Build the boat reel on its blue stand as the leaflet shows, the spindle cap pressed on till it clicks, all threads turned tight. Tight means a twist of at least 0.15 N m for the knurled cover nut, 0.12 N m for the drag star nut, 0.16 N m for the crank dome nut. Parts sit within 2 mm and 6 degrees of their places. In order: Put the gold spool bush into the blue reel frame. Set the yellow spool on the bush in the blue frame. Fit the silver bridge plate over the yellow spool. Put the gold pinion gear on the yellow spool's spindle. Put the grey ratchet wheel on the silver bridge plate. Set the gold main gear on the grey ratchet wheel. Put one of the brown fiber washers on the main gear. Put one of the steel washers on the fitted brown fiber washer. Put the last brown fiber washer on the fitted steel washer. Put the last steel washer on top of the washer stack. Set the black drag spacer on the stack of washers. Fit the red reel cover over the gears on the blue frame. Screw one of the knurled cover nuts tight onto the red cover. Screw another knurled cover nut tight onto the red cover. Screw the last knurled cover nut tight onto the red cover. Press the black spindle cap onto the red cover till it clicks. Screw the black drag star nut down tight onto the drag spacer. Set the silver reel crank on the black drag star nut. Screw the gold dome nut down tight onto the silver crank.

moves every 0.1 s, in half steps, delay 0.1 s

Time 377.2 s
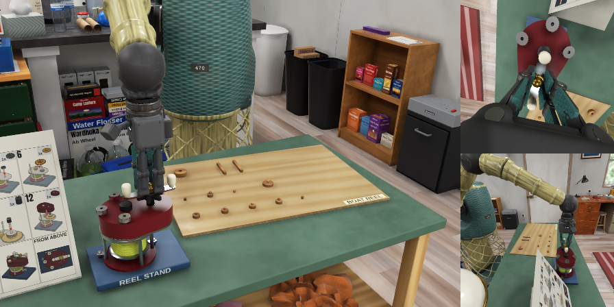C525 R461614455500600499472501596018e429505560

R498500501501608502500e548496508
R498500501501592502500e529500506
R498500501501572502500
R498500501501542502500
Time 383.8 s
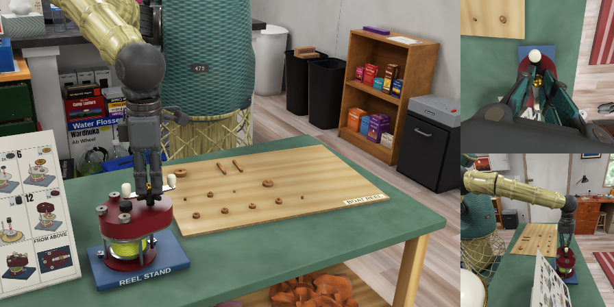C525 R461614455501600499489499401018e399522553

R501500502500612500500
R499500503502612499500
R499502503502612499500e534474506
R501502502501612502500
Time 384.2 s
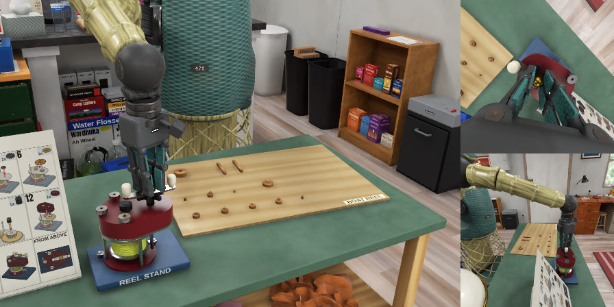C525 R461614455501600498420500441018e405516555

R501502502501612502500e539476508
R501502502503612501500
R499502503502612499500
R499502503500612500500
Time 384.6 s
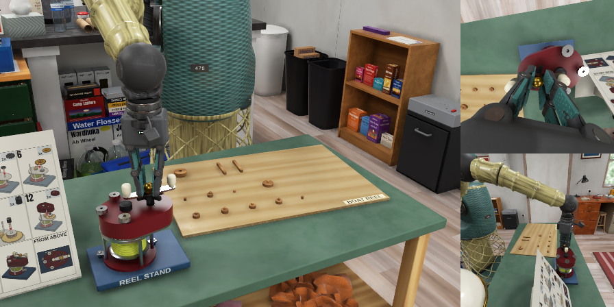C525 R461614455500600499402501519018e414511557

R499502503501612502500e547480511
R499502503501612502500
R498502501501612502500
R498502501501612502500e553486508
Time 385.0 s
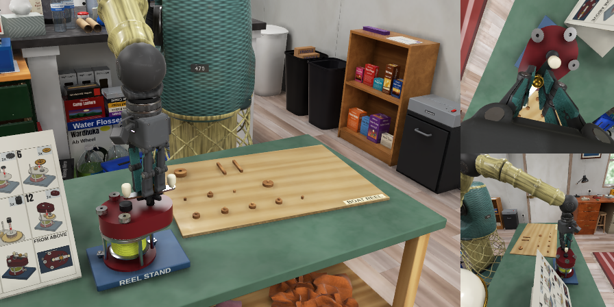C525 R461614455500600499448501585018e424507559

R498502501501612502500
R498502501500612500500
R498500501500612500500
R498500501501612502500e555498509
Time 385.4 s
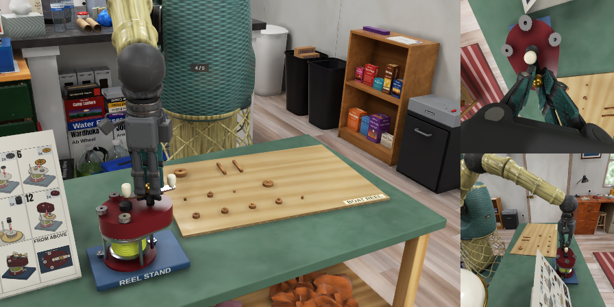C525 R462614455500600499518501598018e432505561

R498500501501610502500
R498500501501596502500
R498500501501578502500
R498500501501548502500
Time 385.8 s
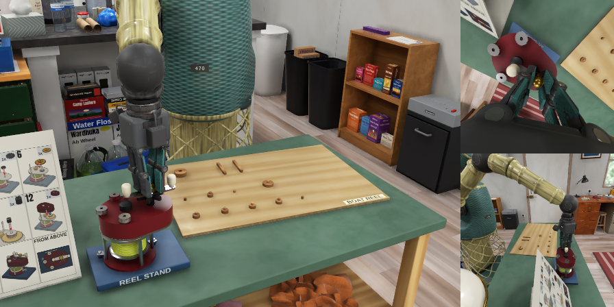C525 R462614455500600499580500560018e444504563

hold
hold
R496500502500500500510
hold
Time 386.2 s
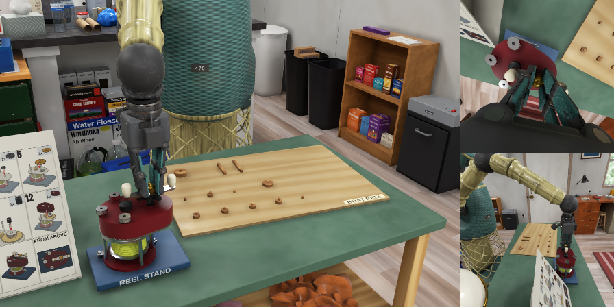C525 R462614455500600499588500547018e447504563

R498500501
hold
hold
R500484500
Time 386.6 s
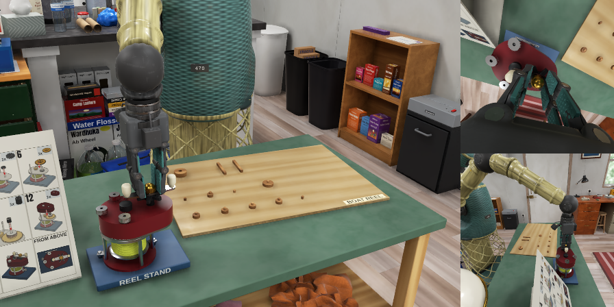C525 R461614455500600499588500547028e447504563

R500468500500498500500
R501464502500486500500
R501478502500470500500
R500490500500440500500e465494497
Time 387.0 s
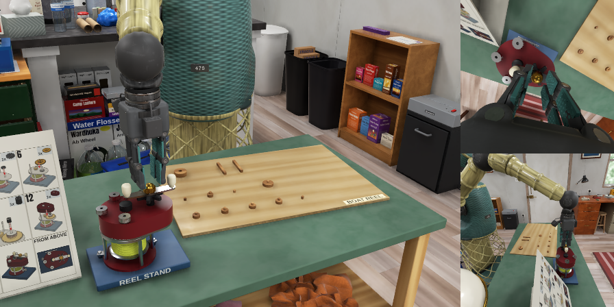C525 R461608455500600499582500557028e446502565

R500498500500410500500e449498491
R500498500500394500500
R501498502500390500500
R503500501500390500500e444506489
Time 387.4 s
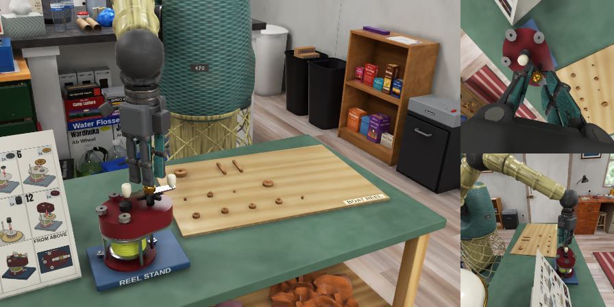C525 R461608455500600499533501594028e438502563

R500500500500390500500
R500500500500390500500
R501500502500390500500e447516487
R503500501500390500500
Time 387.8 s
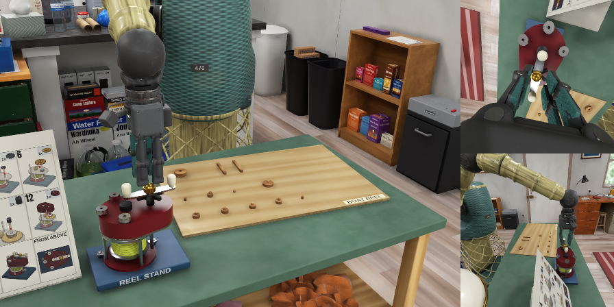C525 R461608455499600499445500583028e424504561

R500498500500390500500
R500500500500390500500e452520487
R503500501500390500500
R500500500500390500500
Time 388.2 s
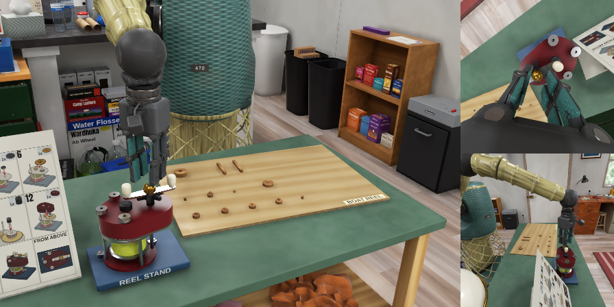C525 R461608455500600499404500526028e416507559

R500500500500390500500e457528489
R501500502500390500500
R500500500500390500500
R500500500500390500500e464528488
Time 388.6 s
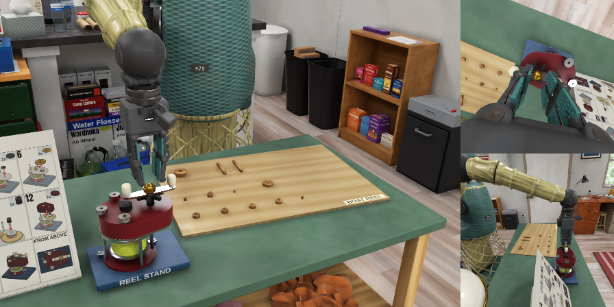C525 R461608455500600499421499439028e405514556

R503500501500390500500
R500500500500390500500
R503500501500388500500e472532491
R500498500500388500500
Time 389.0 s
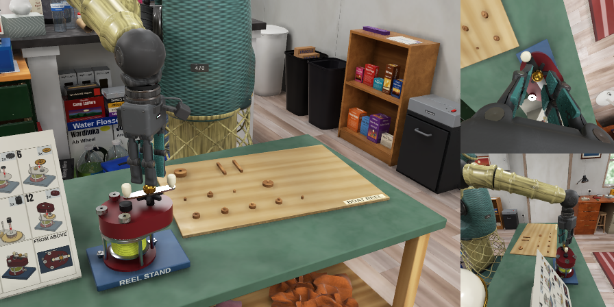C525 R461607455500600499491499400028e399520554

R500500500500390500500
R500498500500390500500e479526492
R503500501500392500500
R500506500500414500500
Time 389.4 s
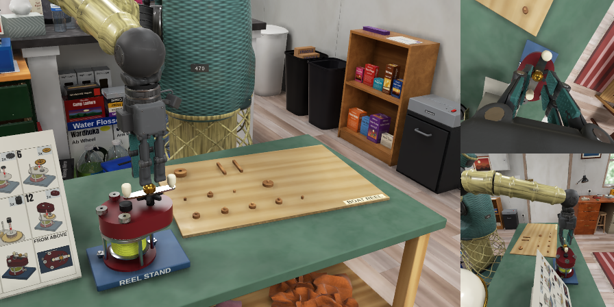C525 R461607455500600500559500419028e395524553

R500512500500444500500e488520494
R501522502500472500500e490520494
R502532499e496518495
R502528499
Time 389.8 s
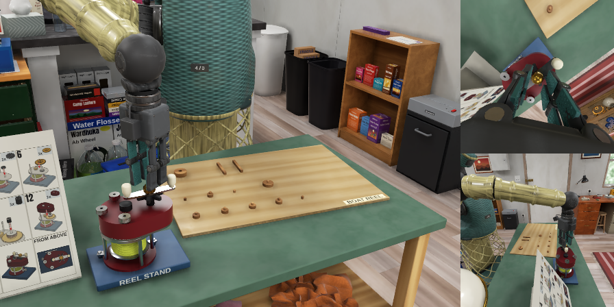C525 R461612455500600500584500446028e393530551

R501516502
R501502502
hold
R500500500500500500481
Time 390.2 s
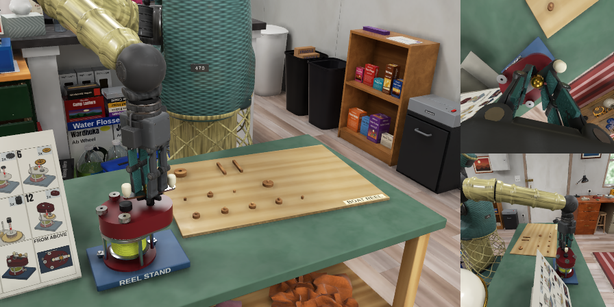C525 R461614455500600500584500445028e393530551

R500500500
hold
hold
R501498502500502500500
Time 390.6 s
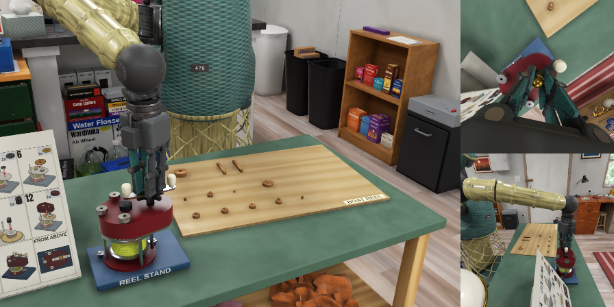C525 R461614455500600500584500446019e393530551

R501498502500534500500
R501498502500576500500e511482504
R501498502500598500500
R501498502500604500500e517474508
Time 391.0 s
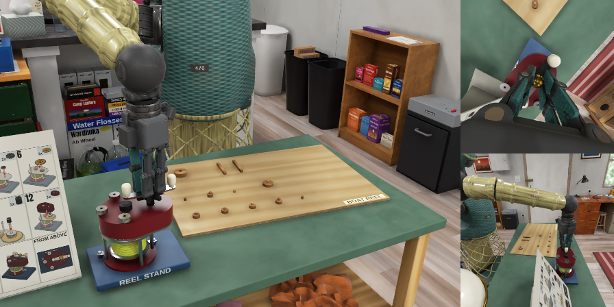C525 R461614455501600499551499414019e395527552

R501498502500604500500
R501498502501604502500e521476508
R501498502501606502500
R501498502500606500500
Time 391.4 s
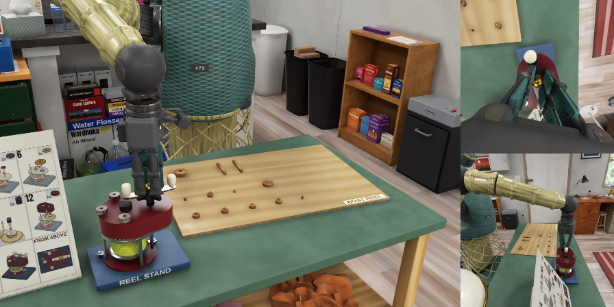C525 R461614455500600499476499403018e399522553

R501498502500604500500
R499498503501604502500e528476509
R499498503501604502500
R499498503500604500500
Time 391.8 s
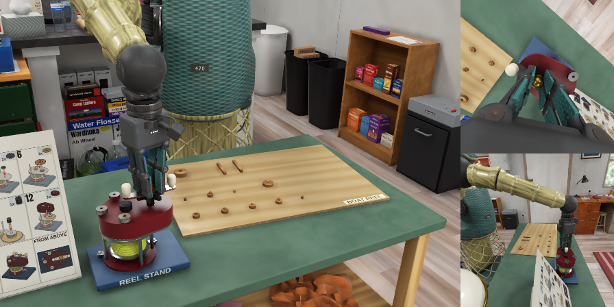C525 R461614455500600499421499439018e404518554

R501498502500604500500
R501498502502604499500e537478507
R499500503502604499500
R499500503501604502500
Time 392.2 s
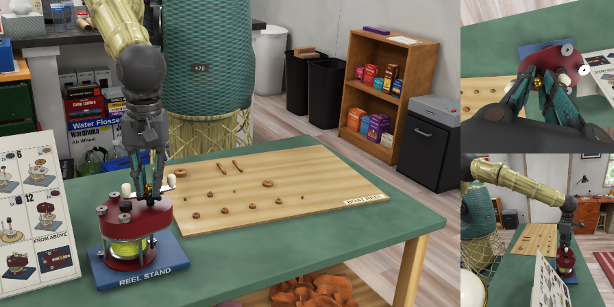C525 R461614455501600499402501521018e413511557

R499500503501604502500e544482508
R499500503501604502500
R499500503502604499500
R499500503501604502500e548486508
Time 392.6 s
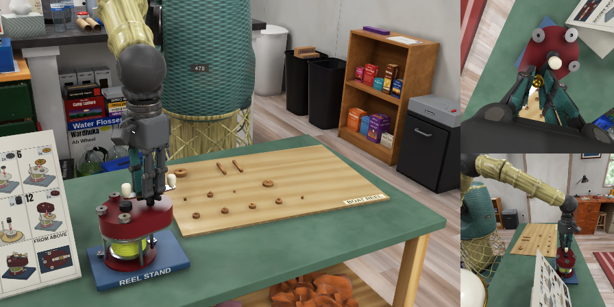C525 R461614455500600499437501578018e420508558

R499500503501604502500
R498500501501606502500
R498500501500606500500
R498500501500604500500e551496509
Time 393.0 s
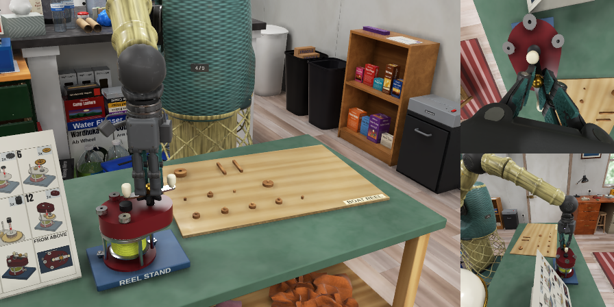C525 R462614455500600499510501599018e431505560

R498500501501602502500
R498498501503602501500
R498498501501592502500
R498498501501576502500e535500508
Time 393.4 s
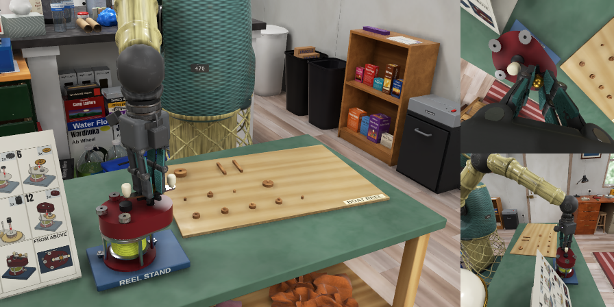C525 R462614455500600500576500566018e442504562

R498498501500548500500
hold
hold
R498498501500500500510
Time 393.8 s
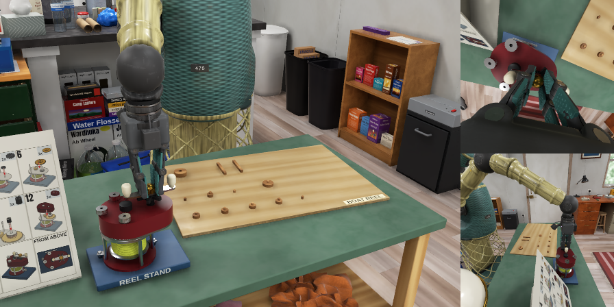C525 R462614455500600500591500541018e447505563

hold
hold
hold
R500500500
R500484500
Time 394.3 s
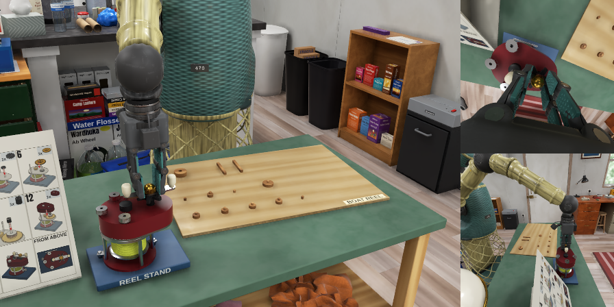C525 R461614455500600500591500541028e446505563

R501466502500498500500
R501464502498486501500
R501478502499470503500
R500490500501442502500
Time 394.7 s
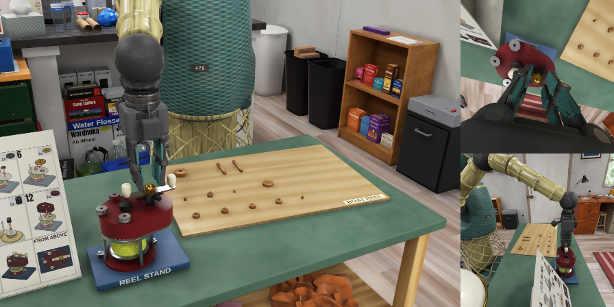C525 R461609455500600499589500545028e446502565

R500496500502414499500
R500498500500400500500e444500489
R500500500500396500500
R500500500500396500500
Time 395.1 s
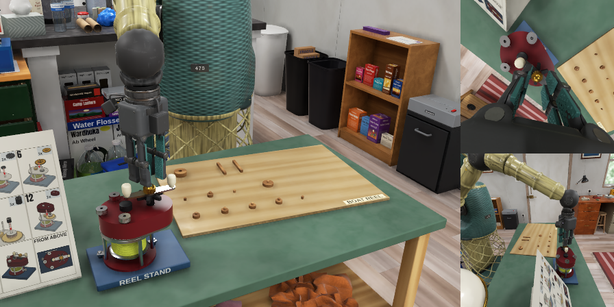C525 R461608455499600499551501586028e438502564

R500500500500396500500
R501500502500396500500
R501500502500394500500e446514488
R501500502500394500500
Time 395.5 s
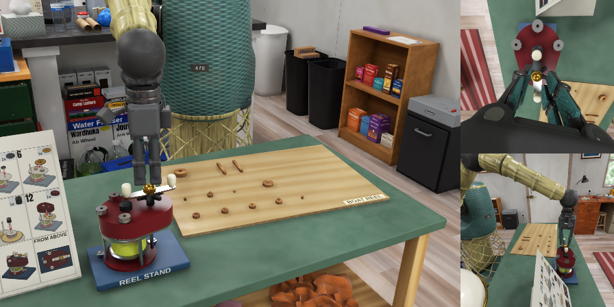C525 R461608455499600499476501597028e428503562

R500500500500396500500
R502498499500396500500
R502498499500396500500e454522486
R500500500500396500500
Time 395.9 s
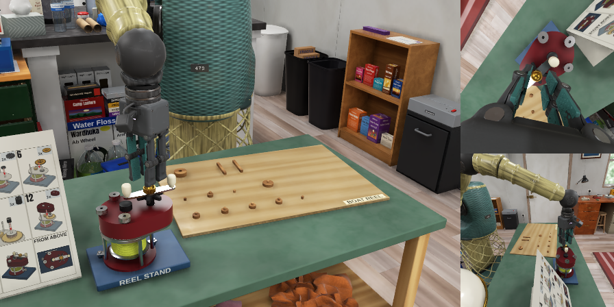C525 R461607455499600499410500543028e415507559

R500500500500396500500
R501500502501396502500e462526489
R503500501501396502500
R500500500500396500500
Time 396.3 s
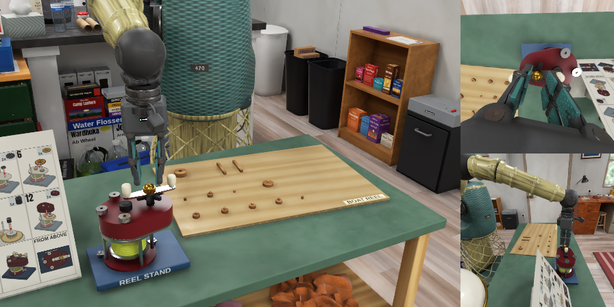C525 R461607455499600499405499468028e407512557

R500500500500396500500
R501498502500396500500e464528490
R501500502500396500500
R500506500500418500500
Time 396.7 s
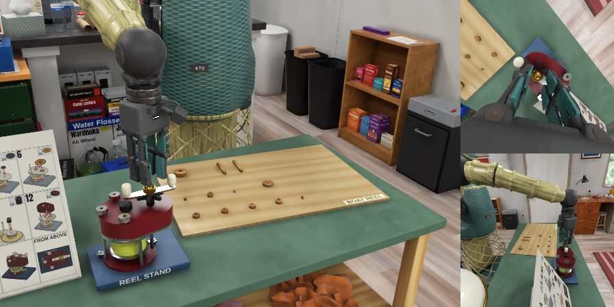C525 R461607455500600499447499415028e402516555

R502510499500446500500
R503522501500472500500
R501534502500490500500
R500530500
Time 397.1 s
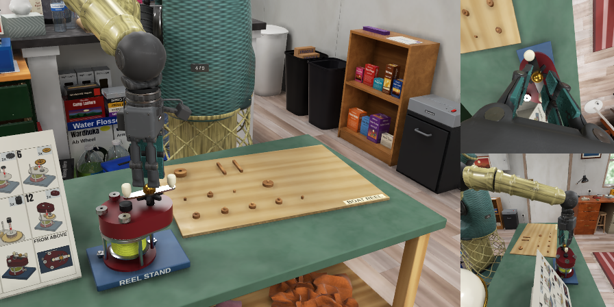C525 R461610455500600499489499401028e399521554

R502516499
hold
hold
R498500501500500500481
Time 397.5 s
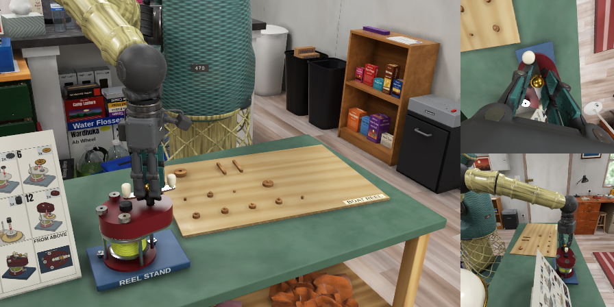C525 R461614455500600499489499401028e399522553

hold
hold
hold
R501500502500502500500
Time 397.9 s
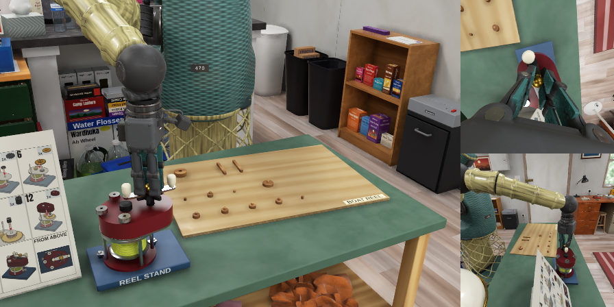C525 R461614455500600499489499401018e399522553

R501500502500536500500e504496500
R501500502500580500500
R501500502500606500500
R501500502500612500500e530476508
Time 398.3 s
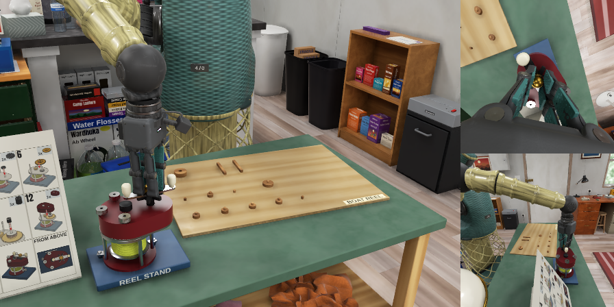C525 R461614455500600499462499408018e400521553

R501500502502612499500
R501500502502610499500
R501500502500610500500e539472508
R501500502501612502500
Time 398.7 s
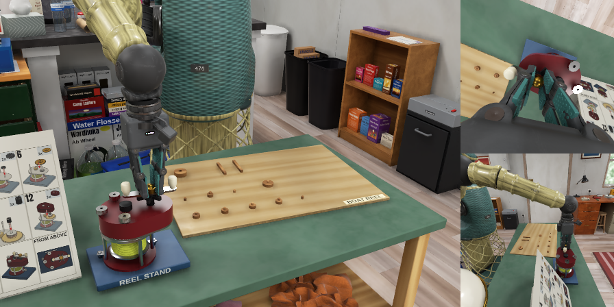C525 R461614455500600499403500475018e409514556

R498500501500612500500
R498500501500610500500e543478511
R498500501500610500500
R498500501500612500500
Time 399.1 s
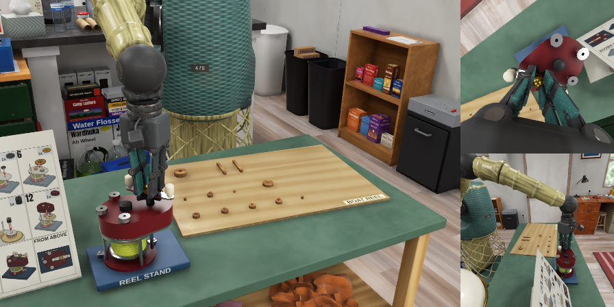C525 R461614455500600499411501545018e416510557

R498500501501612502500e549484510
R498500501501610502500
R498500501501596502500
R498500501500578500500
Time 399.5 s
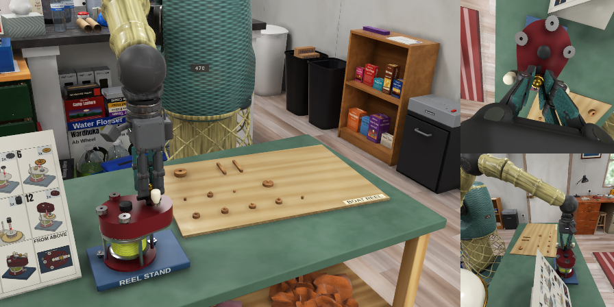C525 R461614455500600499473501596018e427506559

R498500501500546500500
R498500501501518502500
hold
hold
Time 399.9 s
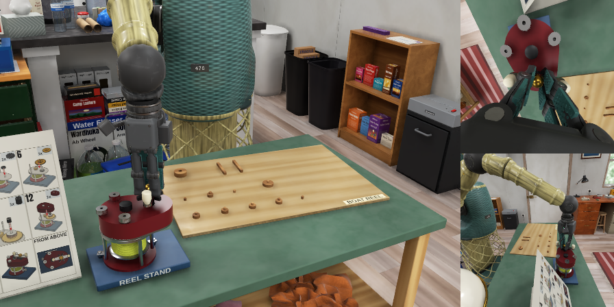C525 R462614455500600499510501599018e432505560

R498500501500498500510
hold
hold
hold
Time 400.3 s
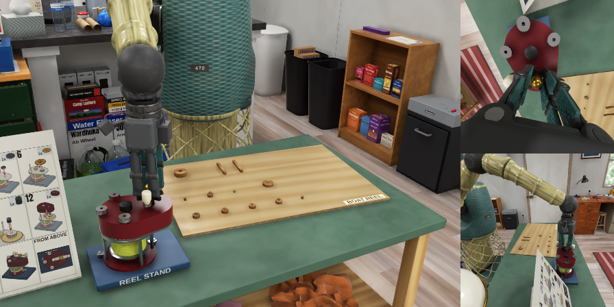C525 R461614455500600499510501599028e432505560

hold
R501484502
R501464502
R501462502500488500500
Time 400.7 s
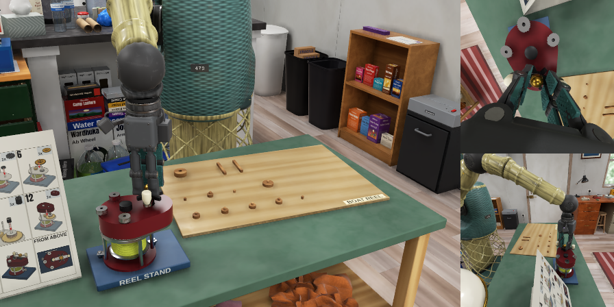C525 R461612455500600499510501600028e432505561

R500474500500470500500e480496500
R500492500500440500500e466504494
R500500500500412500500e455510490
R501500502500396500500
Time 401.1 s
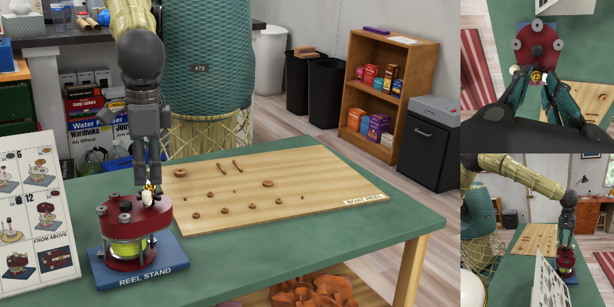C525 R461608455500600499478501597028e429503562

R500498500500392500500
R500498500500392500500e450518488
R500500500500392500500
R500500500500392500500
